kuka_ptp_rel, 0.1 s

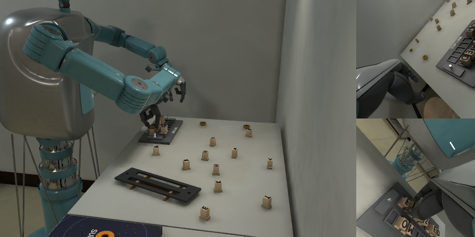R joints 68 9 -79 86 89 -85 -97, 378 36 48, 18 14 -97, -96 26 -14, 6, tips 15 31 124, 16 59 125, 7 45 63. L joints 62 73 -73 116 56 -44 27, 477 297 82, 0 0 -100, -91 42 0, 19, tips 15 -23 124, 15 -71 126, 6 -43 74. Torso joints 267. Base. Camera 460 -1396 564, 1 95 -32, 100 -2 0

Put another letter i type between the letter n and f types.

R: PTP_REL {A1 -0.15, A2 0.20, A3 -0.05, A4 0.21, A5 -0.10, A6 0.09, A7 -0.02}
R: GRIP(0.0)
L: GRIP(19.0)
